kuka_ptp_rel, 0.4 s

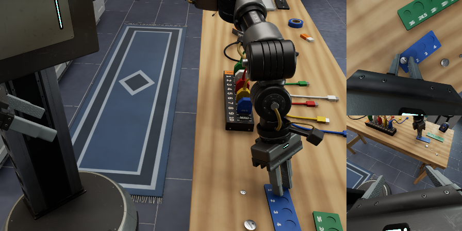R joints 91 52 -73 143 -54 -7 -83, 421 -105 218, 30 72 -63, 95 -18 24, 110. L joints 91 28 -105 68 -61 -8 -50, 711 279 21, 37 0 -93, -1 -100 0, 24. Torso joints 673. Camera 953 -240 610, -61 51 -61, 64 77 0

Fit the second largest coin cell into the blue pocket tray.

R: PTP_REL {A1 0.03, A2 0.03, A3 0.01, A4 0.12, A5 -0.01, A6 -0.05, A7 0.08}
L: PTP_REL {A1 2.46, A2 1.34, A3 1.03, A4 3.65, A5 -2.48, A6 -0.57, A7 1.93}
L: GRIP(44.6)
